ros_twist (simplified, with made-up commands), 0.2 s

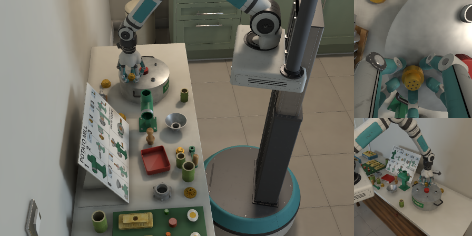R 624 22 119, 0 0 -100, -98 17 0, 45, tips 0 -31 147, 29 -9 147, 18 25 146, -18 25 147, -29 -9 146. Base. Camera 154 1493 1380, 12 -70 -71, -98 -18 1

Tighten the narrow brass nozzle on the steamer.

twist: {linear: {x: 0.000, y: 0.000, z: 0.000}, angular: {x: -0.01, y: 0.01, z: -0.11}}
gripper: {position: 0.039}
thumb: {thumb_x: 0.000, thumb_y: 0.022, thumb_z: 0.000}
index: {index_x: -0.022, index_y: 0.007, index_z: 0.000}
middle: {middle_x: -0.008, middle_y: -0.013, middle_z: 0.000}
ring: {ring_x: 0.010, ring_y: -0.013, ring_z: 0.000}
little: {little_x: 0.014, little_y: 0.004, little_z: -0.002}
cmd_vel: {linear: {x: 0.000, y: 0.000}, angular: {z: 0.00}}
